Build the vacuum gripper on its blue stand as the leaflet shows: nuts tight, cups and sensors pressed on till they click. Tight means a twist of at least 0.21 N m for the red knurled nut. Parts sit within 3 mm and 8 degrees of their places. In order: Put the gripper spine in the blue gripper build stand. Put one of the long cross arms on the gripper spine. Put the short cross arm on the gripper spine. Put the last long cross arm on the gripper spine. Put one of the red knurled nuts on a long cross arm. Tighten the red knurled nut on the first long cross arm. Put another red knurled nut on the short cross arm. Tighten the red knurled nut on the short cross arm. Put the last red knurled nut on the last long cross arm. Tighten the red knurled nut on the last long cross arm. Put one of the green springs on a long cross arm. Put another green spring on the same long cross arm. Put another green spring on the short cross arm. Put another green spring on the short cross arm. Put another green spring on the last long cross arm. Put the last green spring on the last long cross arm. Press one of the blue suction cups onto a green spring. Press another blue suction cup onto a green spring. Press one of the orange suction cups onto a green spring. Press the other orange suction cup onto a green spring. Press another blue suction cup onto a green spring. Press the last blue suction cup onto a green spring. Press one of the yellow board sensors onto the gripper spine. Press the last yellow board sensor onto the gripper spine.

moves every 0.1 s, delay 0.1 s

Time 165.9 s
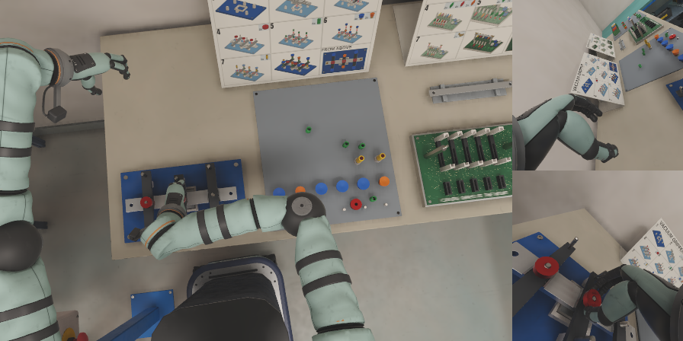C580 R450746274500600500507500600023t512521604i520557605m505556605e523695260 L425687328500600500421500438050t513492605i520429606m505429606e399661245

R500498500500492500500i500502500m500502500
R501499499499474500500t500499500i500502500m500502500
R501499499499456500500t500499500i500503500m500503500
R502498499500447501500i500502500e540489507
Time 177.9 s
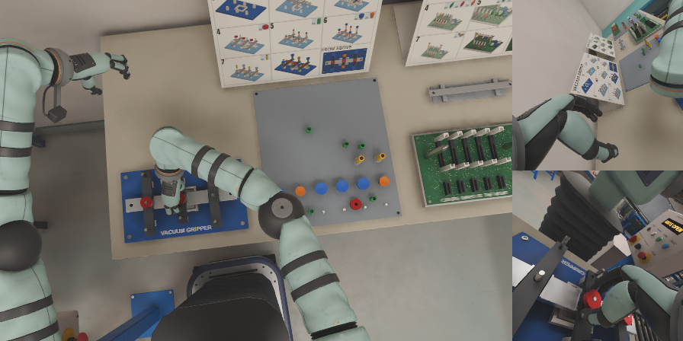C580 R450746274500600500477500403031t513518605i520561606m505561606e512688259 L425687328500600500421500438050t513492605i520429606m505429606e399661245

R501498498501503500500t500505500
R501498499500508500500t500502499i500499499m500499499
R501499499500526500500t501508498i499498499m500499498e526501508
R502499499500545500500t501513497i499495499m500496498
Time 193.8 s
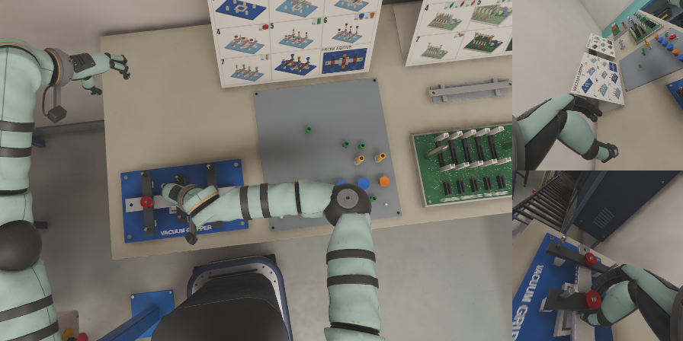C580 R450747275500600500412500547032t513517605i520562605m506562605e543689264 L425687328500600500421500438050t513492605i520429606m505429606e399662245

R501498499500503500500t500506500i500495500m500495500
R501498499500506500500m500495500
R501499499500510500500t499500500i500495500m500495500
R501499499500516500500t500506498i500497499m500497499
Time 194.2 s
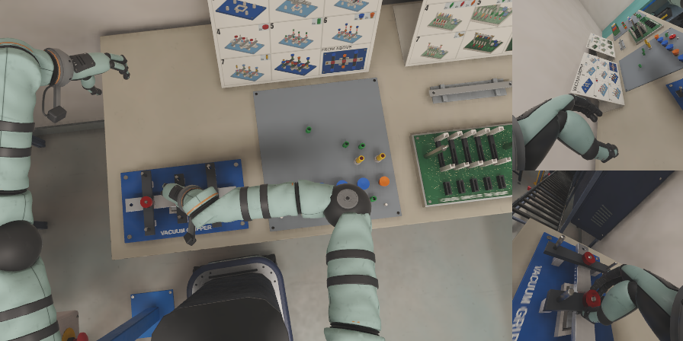C580 R450746275500600500414500552025t513520605i520558605m506558605e543689263 L425687328500600500421500438050t513492605i520429606m505429606e399661245

R500499498500520500500t502519494i499492498m499492497
R500499498500522500500t504531488i498487496m499487494
R500498499500523500500t506532486i498485495m499486493
R500498499501523500500t507532487i497484495m499486494
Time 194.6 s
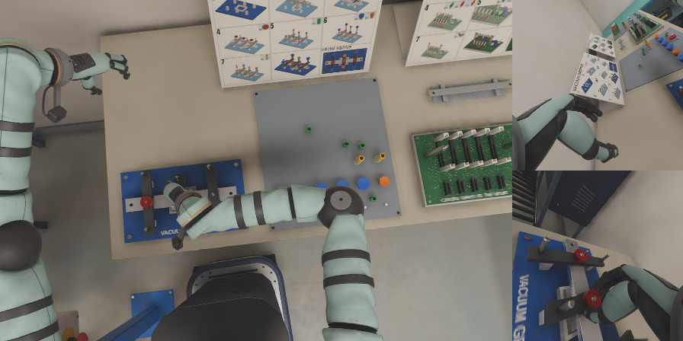C580 R450747274500600499433501574020t510523604i521556605m505555605e540692263 L425687328500600500421500438050t513492605i520429606m505429606e399661245

R500498499501522500500e484503499
R500498500500523500500t511530487
R501498500500523500500t513529488i497487495
R501498500500523499500t515526490i498489496m500488495
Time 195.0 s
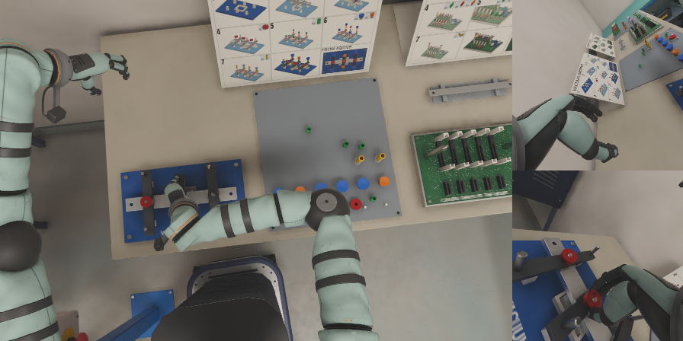C580 R450747274499600499466500594018t504524603i520554605m504555605e532695261 L425687328500600500421500438050t513492605i520429606m505429606e399662245

R501498500500522499500t517524492i498491497m500489496
R501498499501517500500t519522492m500490496
R500498499501511500500t520520493i497492497m501493497
R498498498500508500500t518518494m501497498
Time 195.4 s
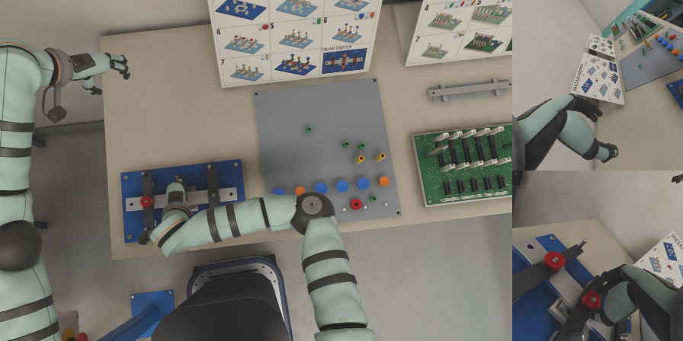C580 R451747275500600500491500600016t504525603i521555605m504552604e527697260 L425687328500600500421500438050t513492605i520429606m505429606e399662245

R496498498500508500500t516516495m500499500
R496498498500508500500m500498500
R496498498500507500500t516518494i498490497m500497499
R495498498500504500500
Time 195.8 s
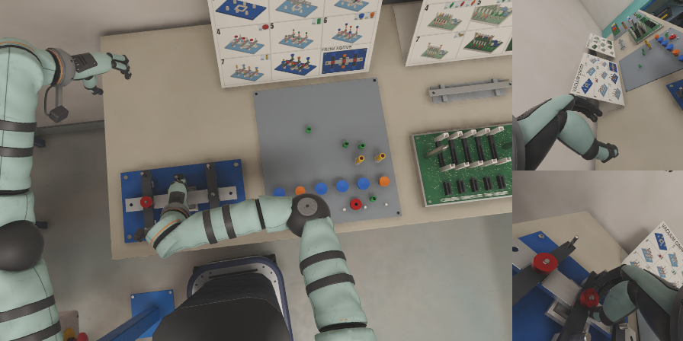C580 R451747275500600500503500600015t506526603i520555605m505551603e524697260 L426687328500600500421500438050t513492605i520429606m505429606e399662245

hold
hold
R496497498t509508499i499495499m500499500
Rt500499500i500499500m500500501
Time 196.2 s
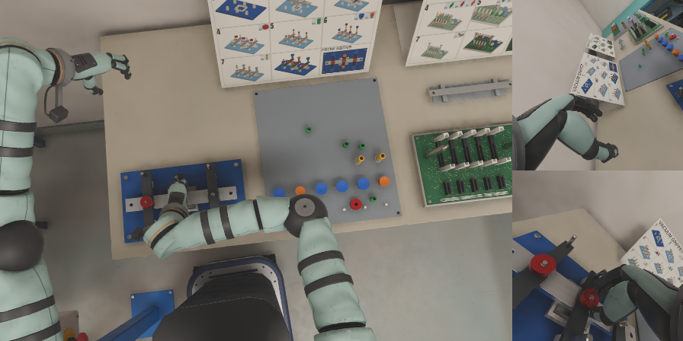C580 R451747275500600500507500600014t505526603i520555605m505551603e523697259 L426687328500600500421500438050t513492605i520429606m505429606e399662245

R495496498i500501500m500501500
R496496498t501498500i500502500m500502500
Rt503498500i500503500m500502499
R499495498t504498500i500503500m500502499
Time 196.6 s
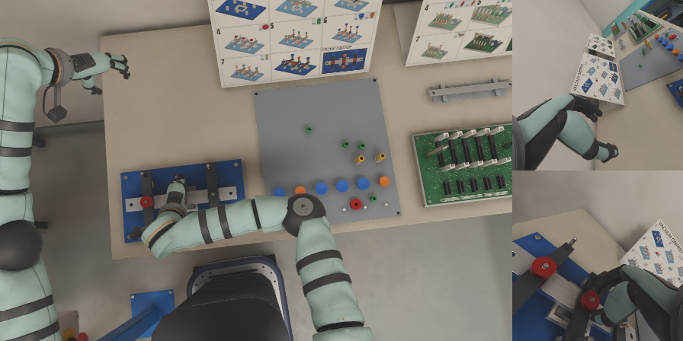C580 R450746275500600500507500600020t501523603i520557605m505554604e523697260 L425687328500600500421500438050t513492605i520429606m505429606e399662245

R499486498t507491501i500509500m500509500
R502478498t510487501i500510500m500514500
R514473498499498500500t507490501i500507500m500512501
R529472499499495500500t504496501m500505501
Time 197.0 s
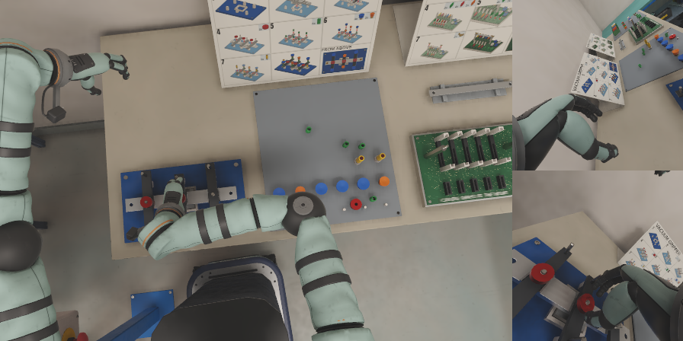C580 R451739274500600500506500600040t510513604i520566605m505565604e526692262 L425687328500600500421500438050t513492605i520429606m505429606e399662245

R543482498500492500500
R552493498500490500500
R555499498500490499500
R555502497499490499500
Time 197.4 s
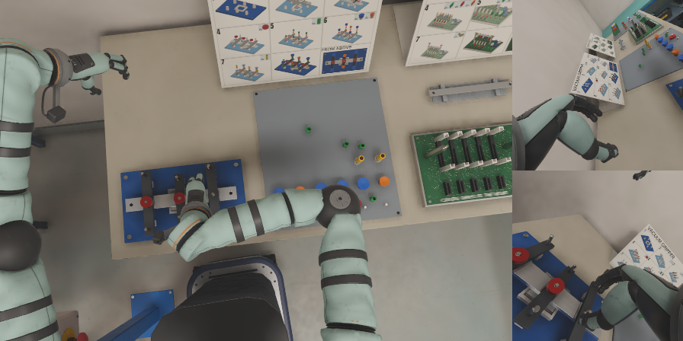C580 R467733274499600500496500600044t512511605i520568605m505568605e543691263 L425687328500600500421500438050t513492605i520429606m505429606e399662245

R554504497499490499500
R554505497500490499500
R553506497500490499500
R553507497500490500500
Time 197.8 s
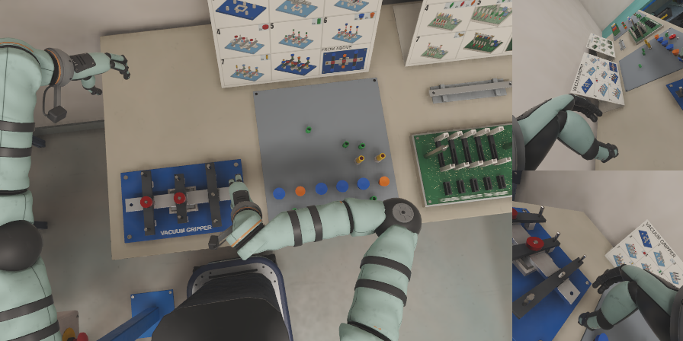C580 R491735273500600500481500598044t512511605i520568605m505568605e571690255 L425687328500600500421500438050t513492605i520429606m505429606e399662245

R553507498500491500500
R553507498499491499500
R552507498499490500500
R552507498500490500500
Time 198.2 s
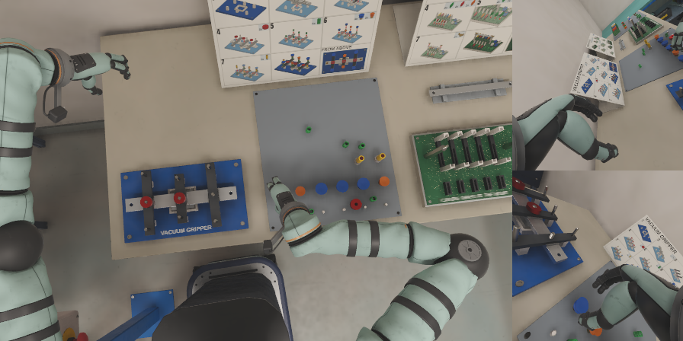C580 R515739273500600500466500594044t512511605i520568605m505568605e596682237 L426687328500600500421500438050t513492605i520429606m505429606e399662245

R552507497500490500500
R551507498500490500500
R551507498500490500500
R551507497499490500500
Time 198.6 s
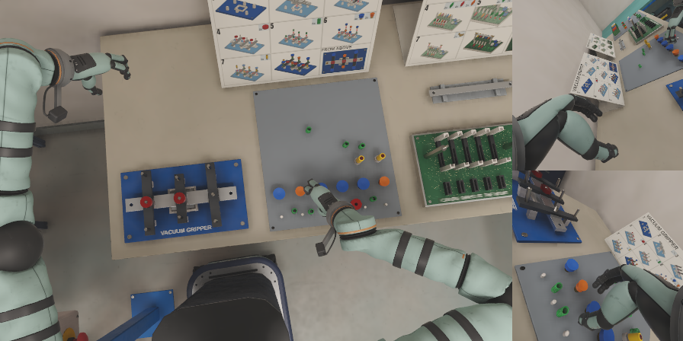C580 R542743272500600500450500586044t512511605i520568605m505568605e609662215 L426687328500600500421500438050t513492605i520429606m505429606e399661245

R547507497499491500500
R543507498500492501500
R531510499500494500500
R517512499501497499500
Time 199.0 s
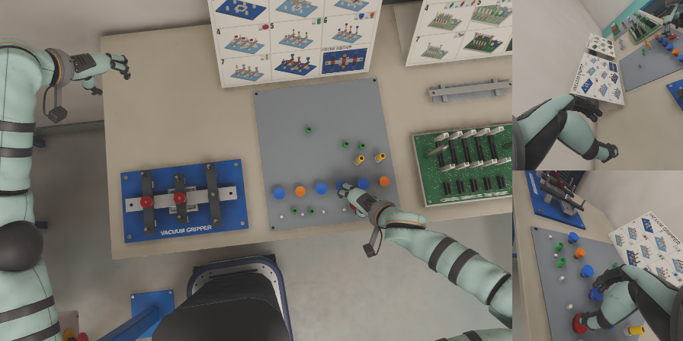C580 R563747271499600500439500579044t512511605i520568605m505568605e610655209 L426687328500600500421500438050t513492605i520429606m505429606e399661245

R506508499
R500501499500499500500
hold
hold
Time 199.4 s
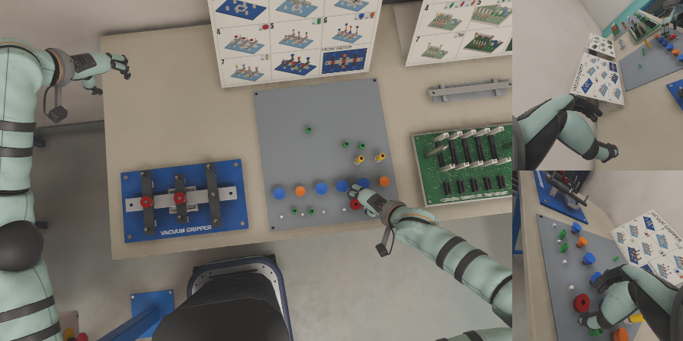C580 R566750271500600500437500578044t512511605i520568605m505568605e610656210 L426687328500600500421500438050t513492605i520429606m505429606e399661245

R498506499
R497513499
R498515499
R499513499
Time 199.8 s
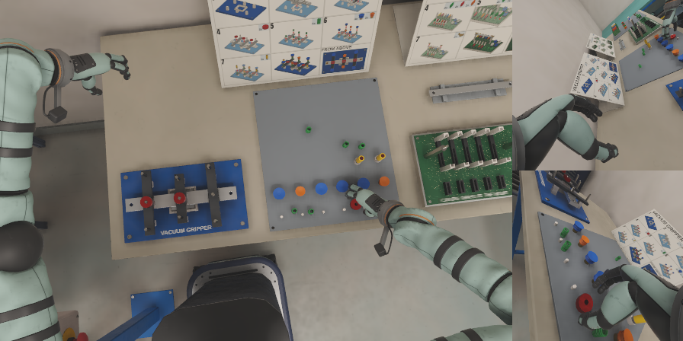C580 R565755271500600500437500578044t512511605i520568605m505568605e610660212 L426687328500600500421500438050t513492605i520429606m505429606e399661245

R499507499
hold
hold
hold
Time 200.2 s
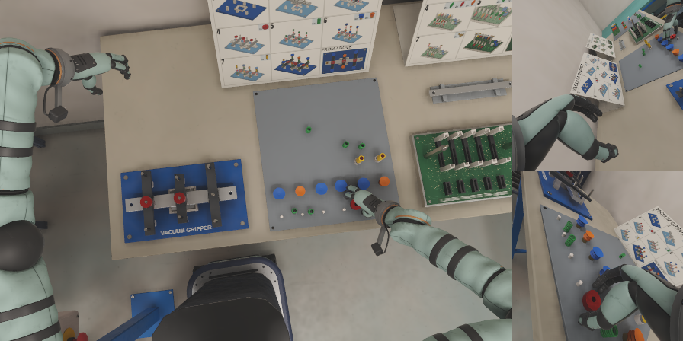C580 R565758272500600500437500578044t512511605i520568605m505568605e610662212 L426687328500600500421500438050t513492605i520429606m505429606e399661245

hold
hold
R498498499
hold
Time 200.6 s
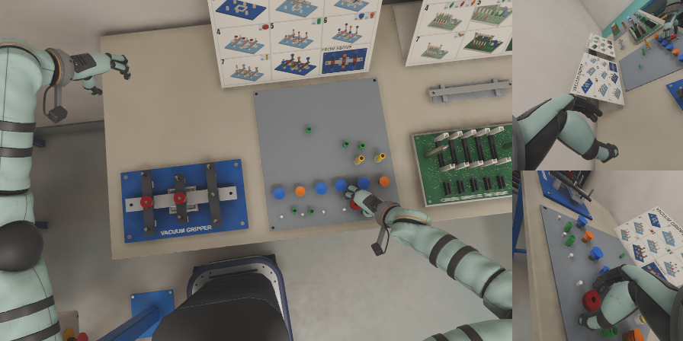C580 R565758272500600500437500578044t512511605i520568605m505568605e610662212 L426687328500600500421500438050t513492605i520429606m505429606e399661245

R498499498
hold
hold
Rt500507500i500494500m500495500
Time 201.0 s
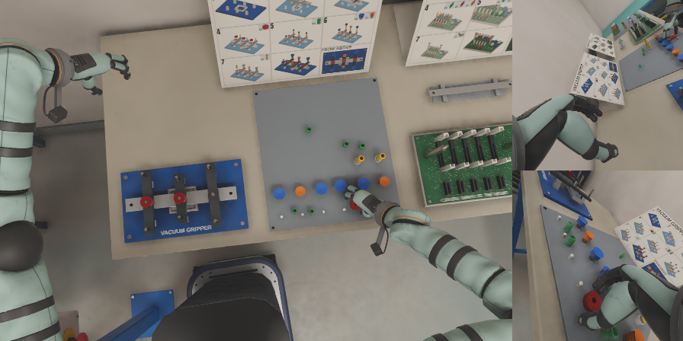C580 R565758272500600500437500578044t512511605i520568605m505568605e610662212 L426687328500600500421500438050t513492605i520429606m505429606e399661245

Rt500513499i500489500m500489500
Rt500513499i500488500m500488500
Rt500502500i499500500m500499500
Rt501506499i499499500m500499499
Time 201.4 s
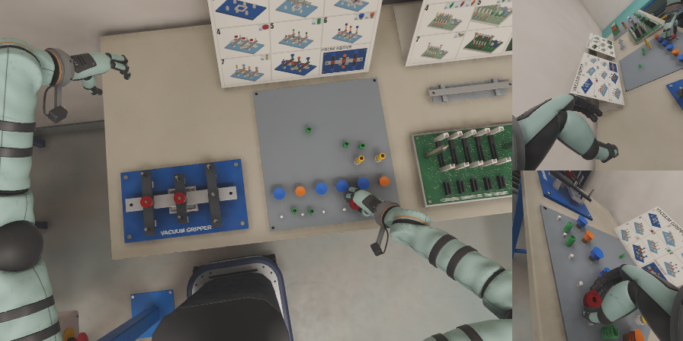C580 R565758272500600500437500578024t512521604i520558605m505558606e610662212 L426687328500600500421500438050t513492605i520429606m505429606e399661245

Rt501511497i499497499m500496498
Rt501514496i499494499m500494498
Rt501513497i499492499m500492498
hold
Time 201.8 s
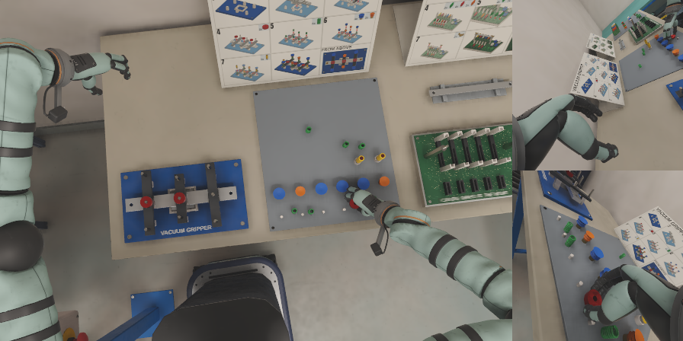C580 R565758272500600500437500578022t513524604i520559605m505559605e610662212 L426687328500600500421500438050t513492605i520429606m505429606e399661245

Ri500493498
hold
hold
R499488498
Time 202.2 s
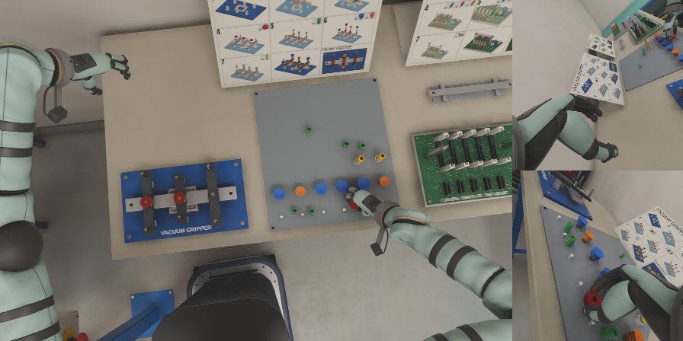C580 R565758272500600500437500578022t513523604i520557605m505558605e610662212 L426687328500600500421500438050t513492605i520429606m505429606e399661245

R498477499500499500500
R491472499500495499500
R483472499500490500500
R478481500500486500500
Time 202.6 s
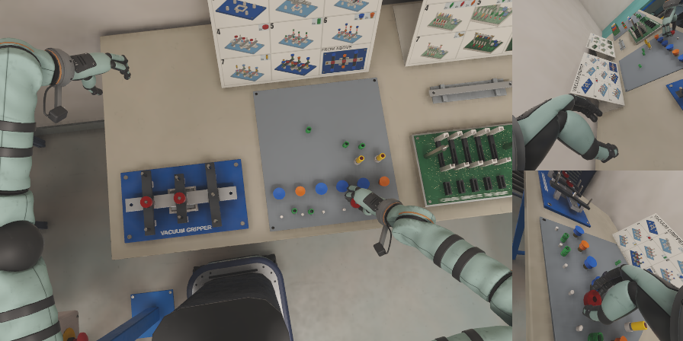C580 R563748272501600500433500574022t513523604i520557605m505558605e610656210 L426687328500600500421500438050t513492605i520429606m505429606e399661245

R474491500500483500500
R472496500500482501500e496510517
R472496501500481501500
R473495501500481500500
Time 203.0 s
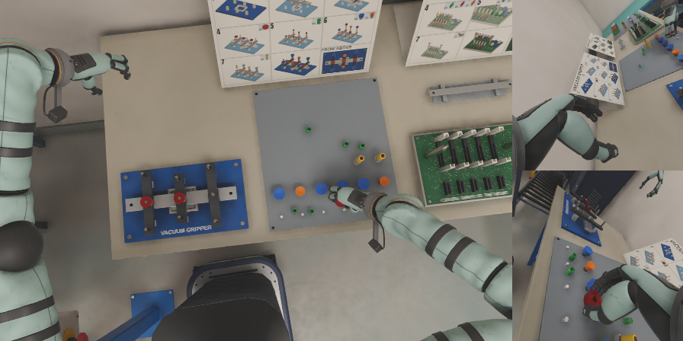C580 R551745272500600500416500554022t513523604i520557605m505558605e609657214 L426687328500600500421500438050t513492605i520429606m505429606e399661245

R473495500500482500500
R472496500500483500500
R472496500500482500500
R473495500500482500500
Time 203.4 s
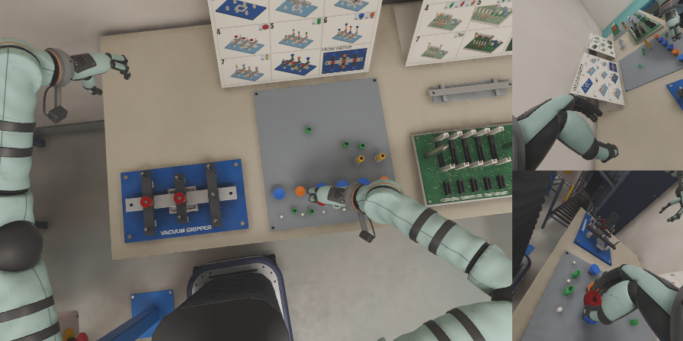C580 R539744273500600500404500529022t513523604i520557605m505558605e606663222 L426687328500600500421500438050t513492605i520429606m505429606e399661245

R474495501500482500500
R473496500500482500500
R473496500500483500500
R473495500500483500500
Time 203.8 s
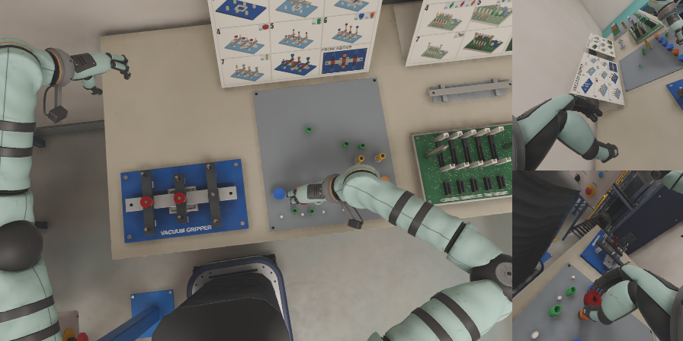C580 R528742274500600500400500501022t513523604i520557605m505558605e602669231 L426687328500600500421500438050t513492605i520429606m505429606e399661245

R473495500500482500500
R473495500500482500500
R473495501501482500500
R473496501501482500500
